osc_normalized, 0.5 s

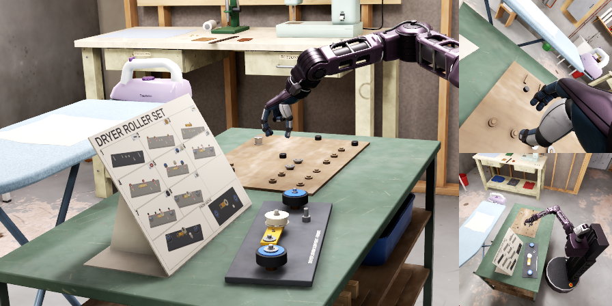R 544 -371 133, 0 0 -100, 91 -42 0, 39, tips 12 13 105, 20 66 105, 5 65 105, -8 34 55, -18 33 50. Base. Camera 338 1494 609, 17 -95 -27, -99 -16 -5

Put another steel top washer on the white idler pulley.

[-0.104, -0.510, -0.130, 0.000, 0.000, 0.000, 0.02, 0.000, 0.000, 0.000, 0.000, 0.000, 0.000, 0.000, 0.000, 0.000, 0.000, 0.000, 0.000, 0.000, 0.000, 0.000, 0.000, 0.000, 0.000]
